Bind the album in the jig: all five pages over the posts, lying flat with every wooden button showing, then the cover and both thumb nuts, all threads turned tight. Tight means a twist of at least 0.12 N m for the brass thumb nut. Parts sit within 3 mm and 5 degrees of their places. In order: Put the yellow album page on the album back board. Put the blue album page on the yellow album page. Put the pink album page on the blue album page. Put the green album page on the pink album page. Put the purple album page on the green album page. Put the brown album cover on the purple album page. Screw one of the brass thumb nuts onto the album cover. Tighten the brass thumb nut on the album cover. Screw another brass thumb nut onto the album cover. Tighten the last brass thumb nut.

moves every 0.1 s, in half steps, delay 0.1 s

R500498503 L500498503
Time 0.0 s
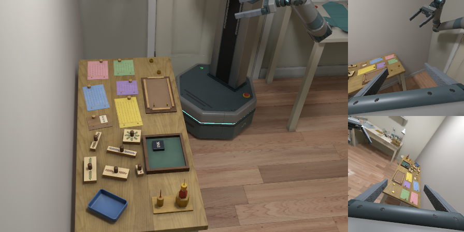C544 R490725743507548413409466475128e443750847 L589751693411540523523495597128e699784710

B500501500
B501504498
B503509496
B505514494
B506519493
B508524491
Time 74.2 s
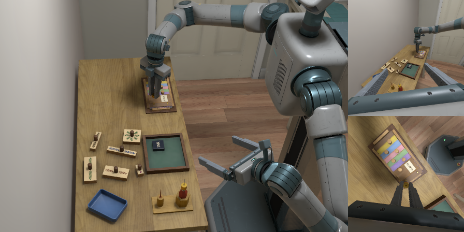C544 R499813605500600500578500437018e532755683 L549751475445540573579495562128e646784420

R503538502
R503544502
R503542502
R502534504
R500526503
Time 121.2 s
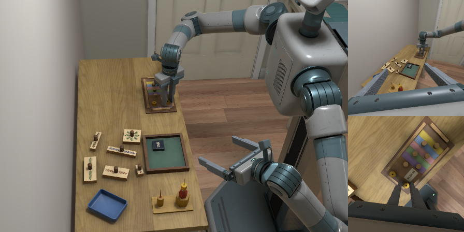C544 R514824608500600500562500578028e541768687 L549751475445540573579495562128e646784419

R500498503500364500500
R502498501500364500500
R502496501498364499500
R502496501498362499500
R502498501500362500500
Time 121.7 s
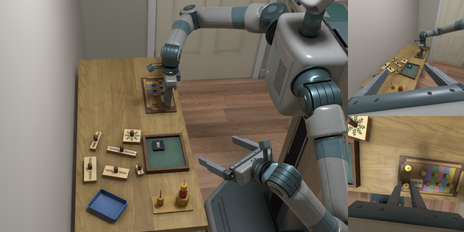C544 R514824608500600500470500595028e539762689 L549751475445540573579495562128e646784420

R502498501500364500500
R502498501500364500500
R502498501500364500500e489470502
R502498501500364500500
R503500502500364500500
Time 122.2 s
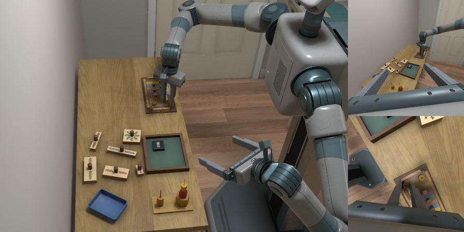C544 R514824608500600500407500537028e537758689 L549751475445540573579495562128e646784420

R502498501500364500500
R500498503500364500500
R502498501500364500500e496488499
R502498501500364500500
R502498501500362500500
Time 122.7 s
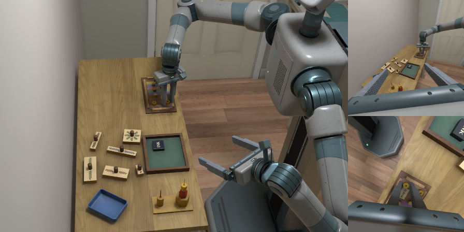C544 R514824608499600500417500444028e536753690 L549751475445540573579495562128e646784419

R502498501500362500500
R503500502500368500495
R502498501500398500500
R502498501500440500500
R502498501500512500495
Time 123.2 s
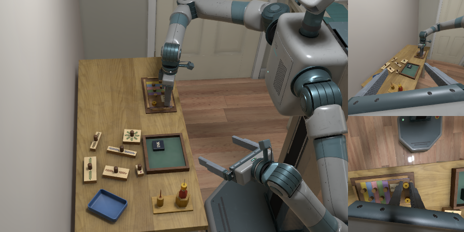C544 R514824608500600500496500400023e535750690 L549751475445540573579495562128e646784419

R502498501500576500500
R502498501500622500495
R502500501500640500500e504520498
R502498501500644500500
R502500501500646500500
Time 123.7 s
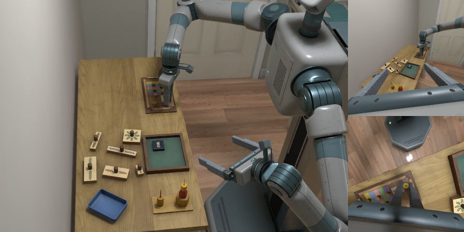C544 R514824608500600500453500412018e535752690 L549751475445540573579495562128e646784419

R502498501500646500505
R502500501500646500500
R502500501500644500500
R502500501499644502500
R502498501499644502500e508522499
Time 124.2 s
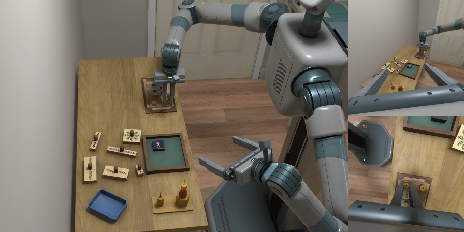C544 R514824608500600501400500506018e537758689 L549751475445540573579495562128e646784419

R502498501499646502500
R503500502499646502500
R503500502500646500500
R503500502500646500500
R502500501500646500500
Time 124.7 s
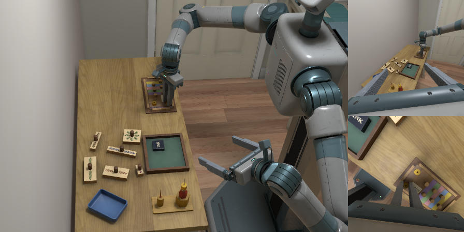C544 R514824608500600500446500584018e539762689 L549751475445540573579495562128e646784419

R502500501500644500500
R502500501500644500500
R502500501500644500500e509528491
R502500501500646500500
R502500501500646500500
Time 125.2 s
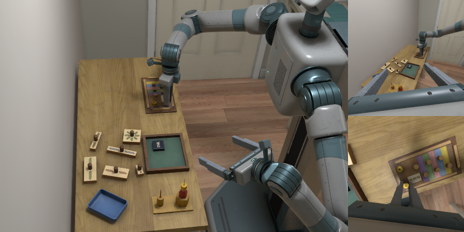C544 R514824608500600500545500589018e541769687 L549751475445540573579495562128e646784419

R502500501500638500500
R502500501500600500500
hold
hold
hold
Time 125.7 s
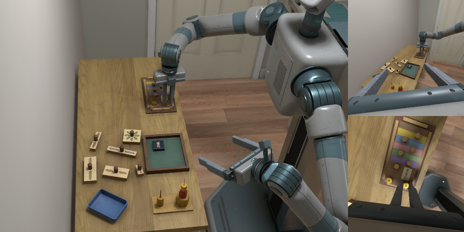C544 R514824608500600500597500526018e543775685 L549751475445540573579495562128e646784419

hold
R502498501500456500510e487466511
R502498501500414500500e481450516
R500498503500378500500
R503498502500368500500
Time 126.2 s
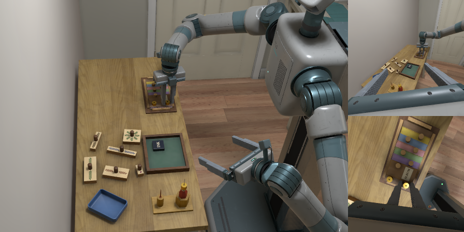C544 R514824608500600501591500542028e542771686 L549751475445540573579495562128e646784419

R503498502500364500500
R502498501500364500500
R502498501498364499500
R502498501498364499500e490468507
R502500501498364499500
